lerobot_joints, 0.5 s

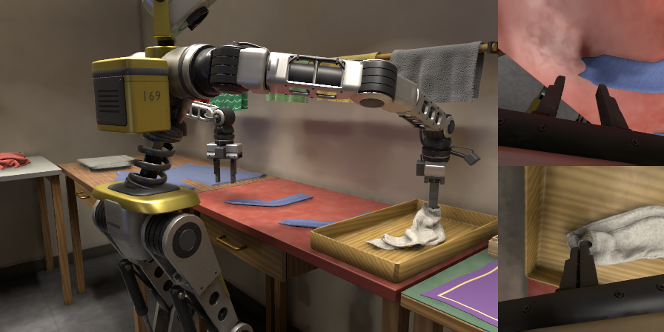R joints 79 60 -103 55 -78 61 -114, 504 -509 832, 13 4 -99, -95 -28 -14, 2. L joints 74 38 -99 119 -111 81 -73, 333 108 842, 0 0 -100, 38 -92 0, 45. Torso joints 425. Base. Camera -580 -852 1130, 72 67 -18, 68 -73 -2
{"right_j1.pos": 78.8, "right_j2.pos": 60.1, "right_j3.pos": -102.7, "right_j4.pos": 55.4, "right_j5.pos": -78.3, "right_j6.pos": 61.2, "right_j7.pos": -113.8, "right_grip.pos": 2, "left_j1.pos": 73.5, "left_j2.pos": 37.6, "left_j3.pos": -98.6, "left_j4.pos": 119.4, "left_j5.pos": -111.0, "left_j6.pos": 80.5, "left_j7.pos": -73.0, "left_grip.pos": 41, "t1.pos": 424.6, "forward.pos": 0.0, "left.pos": 0.0, "turn_left.pos": 0.0}

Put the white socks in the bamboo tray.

{"right_j1.pos": 75.5, "right_j2.pos": 52.0, "right_j3.pos": -102.2, "right_j4.pos": 43.5, "right_j5.pos": -76.2, "right_j6.pos": 62.6, "right_j7.pos": -116.9, "right_grip.pos": 1, "left_j1.pos": 73.5, "left_j2.pos": 37.6, "left_j3.pos": -98.6, "left_j4.pos": 119.4, "left_j5.pos": -111.0, "left_j6.pos": 80.5, "left_j7.pos": -73.0, "left_grip.pos": 41, "t1.pos": 424.6, "forward.pos": 0.1, "left.pos": 0.0, "turn_left.pos": 0.0}
